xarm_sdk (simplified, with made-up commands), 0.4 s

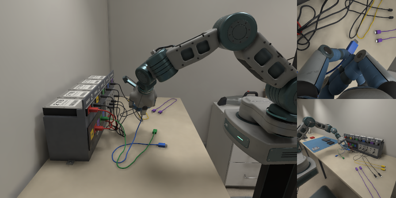R 537 -113 118, 7 -63 -77, -99 -12 2, 0, tips 0 -6 155, -23 0 95, 0 12 157, 16 0 125. Base. Camera 574 665 434, -9 -94 -33, -100 8 3
arm.set_servo_cartesian([536.5, -113.4, 117.5, 178.8, -39.6, -82.1])
arm.set_gripper_position(0)
arm.move_thumb(0.0, -6.2, 155.4)
arm.move_index(-22.7, 0.0, 95.3)
arm.move_middle(0.0, 11.8, 157.0)
arm.move_ring(16.4, 0.0, 124.7)
base.move(0.0, 0.0, 0.0)

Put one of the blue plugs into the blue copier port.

arm.set_servo_cartesian([539.9, -125.2, 120.3, 178.8, -39.7, -64.4])
arm.move_thumb(0.0, 8.7, 146.2)
arm.move_index(-23.6, 0.0, 98.0)
arm.move_middle(0.0, -7.7, 145.3)
arm.move_ring(20.1, 0.0, 120.2)
